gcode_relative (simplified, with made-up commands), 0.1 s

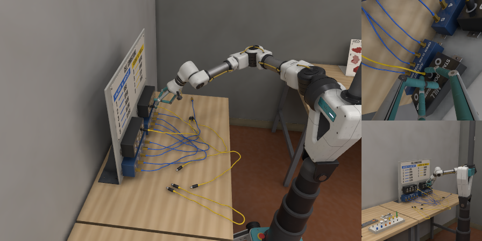R 676 -506 153, 55 -12 -83, 81 -18 56, 35, tips 0 41 169, 13 8 199, -13 8 200. Base. Camera 662 789 1052, -7 -79 -61, -100 7 3

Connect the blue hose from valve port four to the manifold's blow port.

G91 G1 X-7.8 Y0.5 Z9.4 A0.0 B0.0 C0.0 S35.0
